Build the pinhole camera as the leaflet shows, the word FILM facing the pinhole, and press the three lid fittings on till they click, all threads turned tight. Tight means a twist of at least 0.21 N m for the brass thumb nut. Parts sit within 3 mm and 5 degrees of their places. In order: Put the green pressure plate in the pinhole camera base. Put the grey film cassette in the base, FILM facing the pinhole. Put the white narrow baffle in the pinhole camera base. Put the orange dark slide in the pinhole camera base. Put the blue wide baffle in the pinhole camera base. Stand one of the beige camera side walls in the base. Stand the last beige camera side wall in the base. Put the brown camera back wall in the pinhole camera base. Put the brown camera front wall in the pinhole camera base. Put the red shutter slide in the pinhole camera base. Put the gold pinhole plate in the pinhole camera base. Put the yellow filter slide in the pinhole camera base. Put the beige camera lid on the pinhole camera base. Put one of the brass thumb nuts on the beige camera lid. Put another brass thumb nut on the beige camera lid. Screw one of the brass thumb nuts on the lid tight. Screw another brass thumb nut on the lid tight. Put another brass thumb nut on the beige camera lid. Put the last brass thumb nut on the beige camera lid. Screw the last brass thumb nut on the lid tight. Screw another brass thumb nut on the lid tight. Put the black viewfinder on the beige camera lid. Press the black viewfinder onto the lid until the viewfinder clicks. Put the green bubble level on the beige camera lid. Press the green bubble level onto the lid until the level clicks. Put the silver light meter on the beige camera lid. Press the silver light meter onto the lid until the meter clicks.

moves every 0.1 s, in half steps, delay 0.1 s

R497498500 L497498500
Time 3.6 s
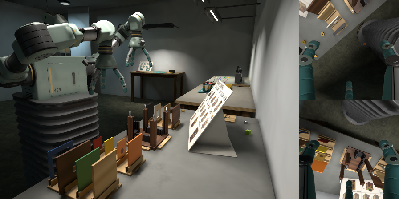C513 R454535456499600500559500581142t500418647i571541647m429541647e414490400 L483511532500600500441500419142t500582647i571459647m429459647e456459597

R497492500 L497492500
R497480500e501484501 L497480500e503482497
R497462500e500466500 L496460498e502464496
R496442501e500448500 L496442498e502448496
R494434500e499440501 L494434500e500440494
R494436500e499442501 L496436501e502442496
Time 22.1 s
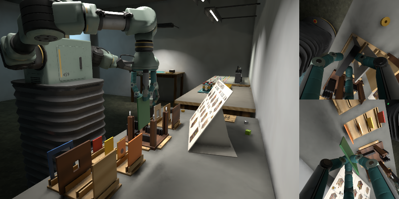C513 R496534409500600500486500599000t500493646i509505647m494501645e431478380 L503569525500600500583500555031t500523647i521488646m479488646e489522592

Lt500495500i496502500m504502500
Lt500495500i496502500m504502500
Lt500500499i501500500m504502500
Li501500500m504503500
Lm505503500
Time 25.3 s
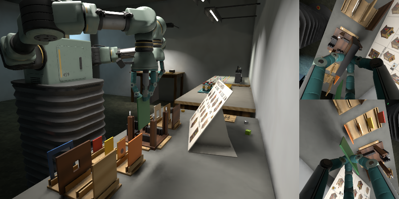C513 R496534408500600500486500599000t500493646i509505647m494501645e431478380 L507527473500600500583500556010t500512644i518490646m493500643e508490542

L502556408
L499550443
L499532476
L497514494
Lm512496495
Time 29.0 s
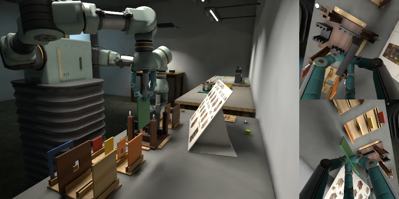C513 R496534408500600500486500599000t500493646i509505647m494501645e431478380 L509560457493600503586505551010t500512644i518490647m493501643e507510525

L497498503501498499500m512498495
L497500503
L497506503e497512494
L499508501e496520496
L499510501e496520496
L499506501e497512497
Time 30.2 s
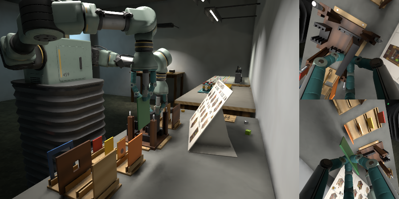C513 R496534408500600500486500599000t500493646i509505647m494501645e431478380 L509562457493600503586504551010t500512644i518490647m493501643e506513525

L496532501
L499530501t500495497i487509493m509498496
L499518501t500498499i495503498m503499499
Lt500501500i501500500m499500500
Lt500502500i502499500m498499500
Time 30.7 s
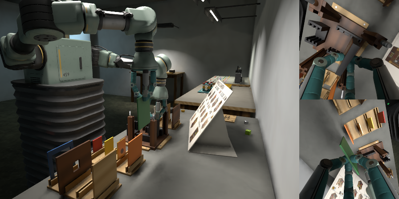C513 R496534408500600500486500599000t500493646i509505647m494501645e431478380 L509568457494600503585504553011t500512644i519490647m493500643e506517525

Lt500504500i502499500m497498500
Lt500504500i503498499m496497500
Lt500511501i507496499m487490502
Lt500510502i504497500m487489503
Lt500508502i501499500
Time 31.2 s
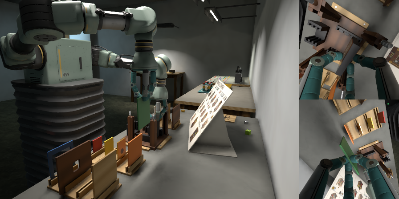C513 R496534408500600500486500599000t500493646i509505647m494501645e431478380 L509568457494600503585504553022t500518644i523488646m488497643e506517525

Lm494494502
Lt500502501
Li499500500
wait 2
L497480503
R498496504 L497462506t500496500i497502500m503501500
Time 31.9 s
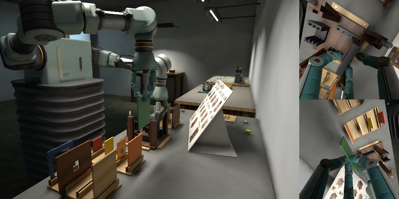C513 R496534408500600500486500599000t500493646i509505647m494501645e431478380 L509568457494600503585504553038t500527647i524486646m477487646e506517525

R501488516500502500500 L499440531t500495500i496502500m504502500
R506480536 L501434562499498499500t500495500i496502500m504502500
R516468570501504501500 L505436608t500499500i499500500m501500500
R525464603500504503500 L507448639499498496500t500496498i495503498m505503498
R535466629500504503500 L512462659t500499500i498501500m502501500
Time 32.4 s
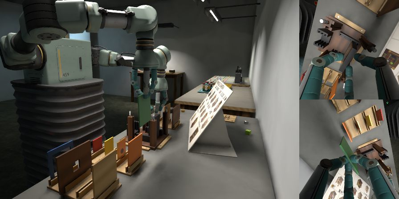C513 R497532413500600501487499599000t500493646i509505647m494501645e433476383 L509558465494600502585504553029t500522647i520488646m480489646e508511534

R539472639500504503500 L513474663499498496500t500496498i495503498m505503498
R541484640501504501500 L514486665t500492497i491505496m509505496
R542496636501504501500 L513498660500498497500t500501501i501499501m499499501
R540522624501506501500 L512520650500498497500t500499500i498501499m502501499
R537544607501506501500 L511538632499498496500t500505502i505497503m495497503
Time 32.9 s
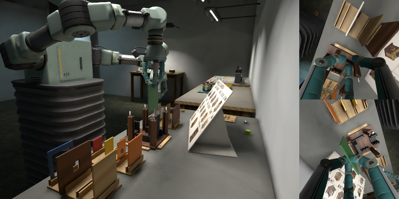C513 R506527441498600501490499599000t500493646i509505647m494501645e446473404 L512553499497600501584502554014t500516644i513492644m487493644e504507567

R526556572 L508548594t500503501
R516554537501502501500 L505546553500500497500
R505534509 L501530518m498499501
hold
L496502498
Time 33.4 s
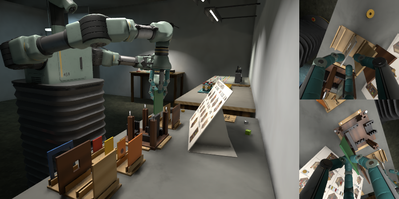C513 R512537456496600501493499600000t500493646i509505647m494501645e454480417 L514562519499600500584501555025t500521646i518490647m483490647e496511585

hold
hold
hold
hold
hold
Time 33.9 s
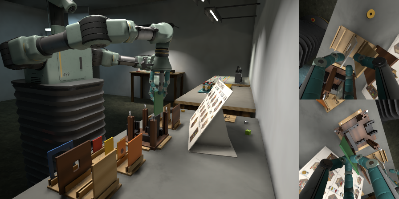C513 R512537456496600501493498600000t500493646i509505647m494501645e454480417 L514562519500600500584500555025t500521646i518489647m482490647e496511586

hold
R494498497 L496496496
R493498496 L497496494
hold
L497496497
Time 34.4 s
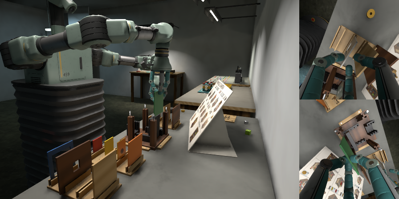C513 R512537456496600501493498600000t500493646i509505647m494501645e454480417 L514562518500600500584500555025t500521646i518489647m482490647e496511585

hold
hold
R493508501500498500500 L496508504499498499500
R491522503501494499500 L494520505
R493548501 L496532507
R494568500 L496532504t500496500i497502500m504502500
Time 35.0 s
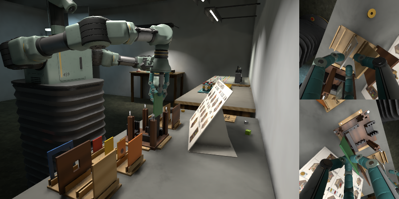C513 R511540456496600502491498600000t500493646i509505647m494501645e454481416 L514564519500600500583500556025t500521646i518489647m482490647e495512586

R496584498 L497522500i496503500m504503500
R496586498 Lt500495500i496503500m505503500
R496572498500500500500 Lt500495500i496503500m505503500
R494550500 Lt500495500i495502500m505503500
R494526500 Lt500495500i495502500m505503500
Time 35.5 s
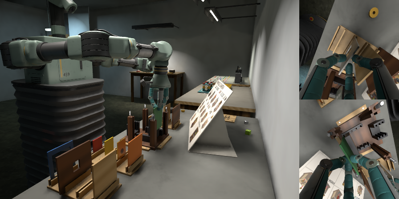C513 R511557456496600502490498599000t500493646i509505647m494501645e455492414 L514569519500600500583500556013t500514646i513493647m488493647e495514586

Lt500495500i495503500m505503500
Lt500495500i495503500m505503500
L497498500t500495500i500501499m501500499
Lt500494500
Lt500495497i491505495m508504495
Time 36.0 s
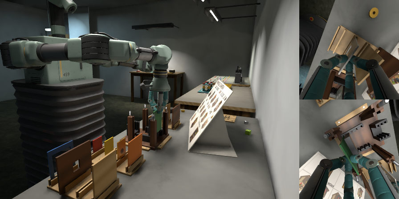C513 R511559456497600502490498599000t500493646i509505647m494501645e455495414 L514568519500600500583500556005t500509647i511493648m492496647e495514587

Lt500489493i481511489m518510490
Lt500482487i472516480m526515481
Lt500480487i471517479m526515480
R497496500 Li472516479
L496496501
hold
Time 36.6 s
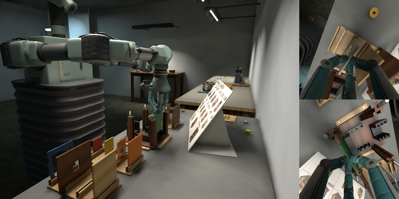C513 R511559456496600502490498599000t500493646i509505647m494501645e455495414 L514569519500600500583500556000t500507646i509495647m495498646e495514587

R496496501 Lm525513480
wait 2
R496498498 L497496500501500499500
R496500498500498503500
R496504498
R496508498
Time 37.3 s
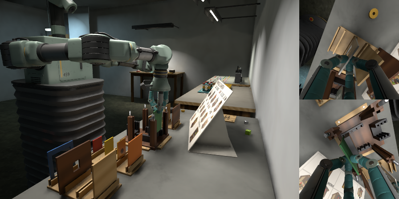C513 R511559456496600502490498599000t500493646i509505647m494501645e455494414 L514569519500600500583500556000t500507646i509495647m495498646e495514587

R496510498
R496510498
R496506498
Ri473485480
hold
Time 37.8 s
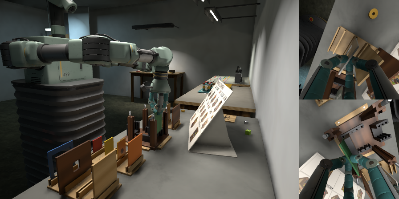C513 R511561456495600502489498599000t500493646i509505647m494501645e455496415 L514568519501600500583499556000t500507646i509495647m495498646e495514587

hold
R497494500
R497488500
R497484500
R496480498
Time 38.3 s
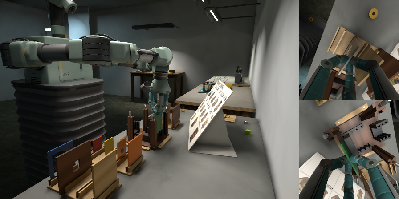C513 R511560456495600502489498599000t500493646i508506647m494501645e455496415 L514569519500600500583500556000t500507646i509495647m495498646e495514587

R494484500
hold
hold
hold
R497500497499498499500
R497504497497496500500
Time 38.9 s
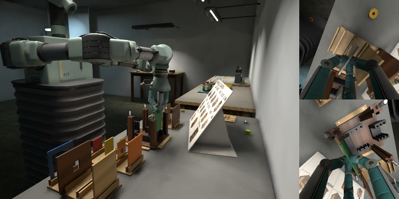C513 R511558456495600502489498599000t500493646i508506647m494501645e455494415 L514568519501600500583499556000t500507646i509495647m495498646e495514587

R497508497
R496510498
R496510498500498500500
R496510498
hold
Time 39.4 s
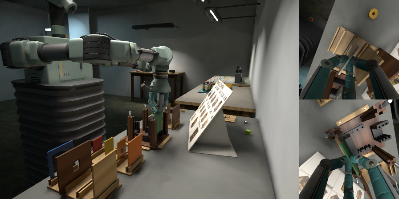C513 R511560456495600501487499599000t500493646i508506647m494501645e455495416 L514568519501600500583500556000t500507646i509495647m495498646e495514587

R496502498
hold
R496498498
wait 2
R496502498
R496508498t500515491i479487486m519491487e501516504
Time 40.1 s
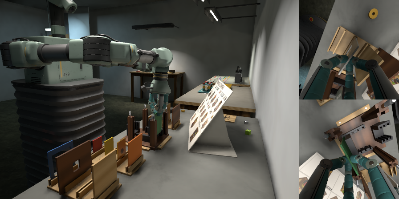C513 R511562456495600501487499599000t500493646i508506647m494501645e455496415 L514568519501600500583500556000t500507646i509495647m495498646e495514587

R496508498t500505497i493495496m507497496e504516507
R497504500t500499500i501500500m499500500e503516506
Rt500498500i501501500m498501500e501506507 Le502506496
Rt500497500i502502500m497502500
R496498498499500499500t500497499i503502499m497502499 L496500498
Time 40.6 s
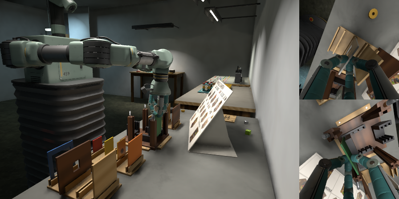C513 R511563456495600501487499599005t500490647i511507648m492502646e455498415 L514568519501600500583499556000t500507646i509495647m495498646e495513587

Rt500492500i507504499m492506501
Ri506503499m493506501
Ri504501500
Rm497503501
Rt500499500
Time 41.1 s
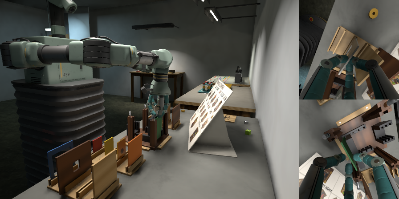C513 R511563455495600500487499599021t500482646i517510646m485508646e455497415 L514569519501600500583500556000t500507646i509495647m495498646e495514587

hold
hold
hold
hold
hold
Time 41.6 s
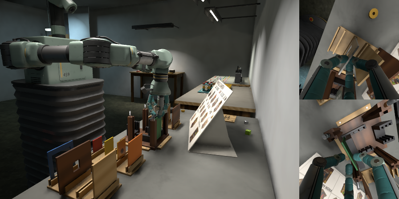C513 R511563455495600500487499599022t500481646i517510647m484509647e455498415 L514569519500600500583500556000t500507646i509495647m495498646e495514587

hold
hold
hold
R497482500
R494464497t500498500i501501500m498501500
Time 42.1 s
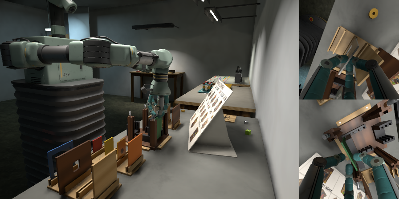C513 R511563455495600500487499599022t500481646i517510647m484509647e455498415 L514569519501600500583500556000t500507646i509495647m495498646e495514587

R484440477
R471430451500502497500
R453434412
R442448382500504497500
R435470361
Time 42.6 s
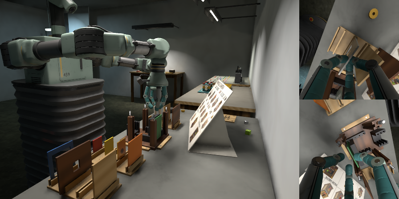C513 R507552447497600500488500599026t500479646i518510647m482510647e452490407 L514569519500600500583500556000t500507646i509495647m495498646e495514587

R437488354501504499500
R440506354500504497500
R444520355500506497500
R448540365
R454554381499506499500
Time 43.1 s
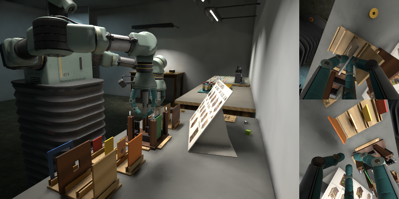C513 R495552416499600500491499600026t500479646i518510647m482510647e435488382 L514569519501600500583500556000t500507646i509495647m495498646e495515587

R467558415
R480552450499504499500
R491532481
R496514496
hold
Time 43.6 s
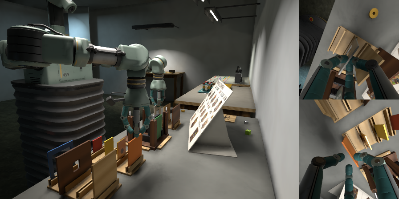C513 R490562401500600500494500600026t500479646i518510647m482510647e426495372 L514569519501600500583499556000t500507646i509495647m495498646e494515587

hold
hold
R496510501500500497500
R497522503
R496534504
R497532503
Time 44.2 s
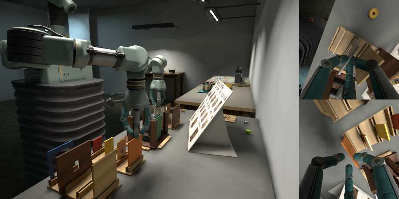C513 R490564402500600500494500600026t500479646i518510647m482510647e425496372 L514569519501600500583499556000t500507646i509495647m495498646e494515587

R496522501
hold
hold
R497498500t500504500i496498500m504498500
Rt500505500i496497500m505498500
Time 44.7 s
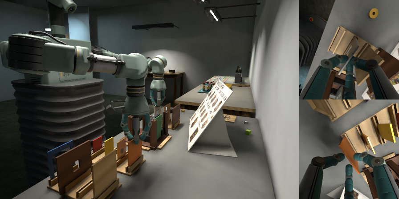C513 R489569402501600500494500600026t500479646i518510647m482510647e426499372 L514569519500600500583500556000t500507646i509495647m495498646e494515587

Ri496497500m505498500
Rt500505500i495497500m505497500
Rt500505500i495498500m505497500
Rt500505500i495498500m505497500
Rt500505500i495497500m505497500
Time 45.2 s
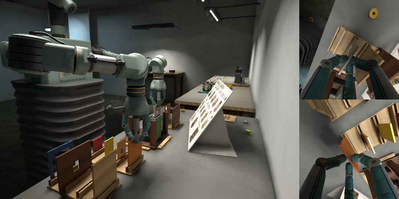C513 R489569402501600500494500600012t500486647i512507647m488507647e426499372 L514569519501600500583500556000t500507646i509495647m495498646e494515587

Rt500505500i499499499m505497499
Rt500505500m506497499
Rt500501499i497498498m503499498
Rt500508495i485491492m511495493
Rt500515490i476486484m519489485
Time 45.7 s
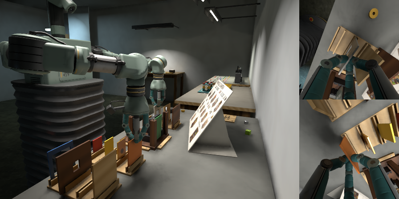C513 R489569402501600500494500600004t500491647i512507647m493504647e426499372 L514569519501600500583499556000t500507646i509495647m495498646e494515587

Rt500520487i472484479m526486479
Rm525487481
hold
hold
R499478499
R497458500
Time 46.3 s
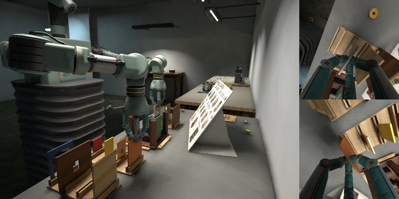C513 R489569402500600500494500600000t500493645i509505646m495502645e426499372 L514569519501600500583499556000t500507646i509495647m495498646e494515587

R498424513
R499402528
R502382552
R506378571m524488481
R511384594499500499500
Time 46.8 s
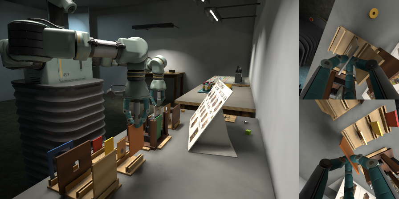C513 R490554406501600500494500600000t500493645i509505646m494502645e427490373 L514569519501600500583499556000t500507646i509495647m495498646e494514587

R518396607
R523414618
R528430627
R531450635500500497500
R535472640
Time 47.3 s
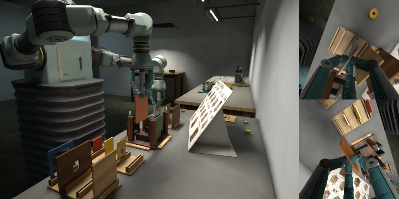C513 R494533428501600499494501600000t500493645i509505646m494502645e437477387 L514569519501600500583499556000t500507646i509495647m495498646e494515587

R535498637
R534520627500500497500
R525536594
R514540558499500496500
R503530524
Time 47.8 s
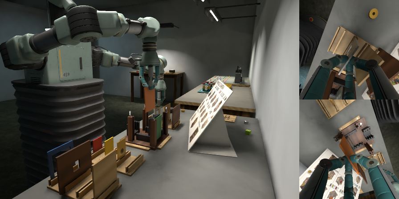C513 R502533456503600499494502600000t500493645i509505646m494502645e449477408 L514569519500600500583500556000t500507646i509495647m495498646e495515587

hold
R496502498
hold
hold
hold
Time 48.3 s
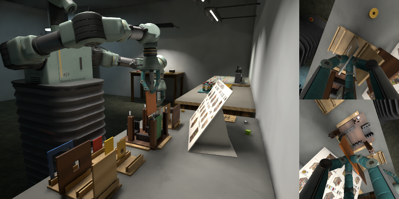C513 R503537459504600498494502600000t500493645i509505646m494502645e451479410 L514569519501600500583499556000t500507646i509495647m495498646e495514586

R497504500504496504500
R497514500507494510500
R497540500507494513500
R499566501504496510500
R499588501e511570503
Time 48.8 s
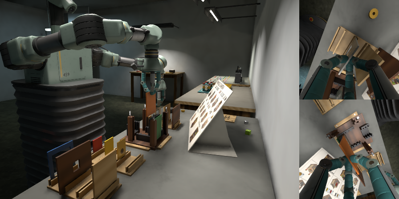C513 R503540460500600501491499600000t500493645i509505646m494502645e452482410 L514569519501600500583499556000t500507646i509495647m495498646e495515587

R497592500
R496578498
R496554498501500499500
R496530498
hold
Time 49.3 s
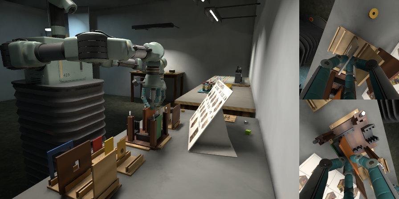C513 R503557460497600502490498600000t500493645i509505646m494502645e453494410 L514569519500600500583500556000t500507646i509495647m495498646e495515587

hold
hold
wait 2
R496498498499500501500
R496502498
R496506498
